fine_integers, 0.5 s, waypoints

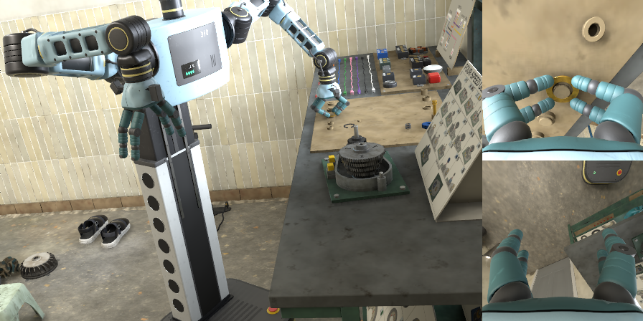R 388 -438 315, 0 0 -100, 0 100 0, 112, tips 19 -66 131, 19 66 131, -19 66 131, -19 -66 131. L 202 540 9, 0 0 -100, -61 -79 0, 21, tips 19 18 109, 19 -18 109, -19 -19 109, -19 18 109. Base. Camera 1254 -1115 677, -63 68 -37, 76 62 -16
38777,-43778,31452,-1,-31397,-14,11170,1858,-6585,13116,1857,6570,13121,-1857,6570,13121,-1857,-6570,13121,20229,53992,893,-29701,10210,-34,2058,1858,1841,10882,1857,-1837,10910,-1857,-1904,10906,-1857,1849,10881,0,0,0

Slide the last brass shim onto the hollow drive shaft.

38777,-43769,31456,-1,-31389,-15,11170,1858,-6583,13116,1857,6567,13123,-1857,6567,13122,-1857,-6567,13122,21942,51909,4411,-29631,10425,-23,588,1859,1361,10635,1857,-1247,10607,-1857,-1314,10604,-1857,1179,10529,-3,-3,-2
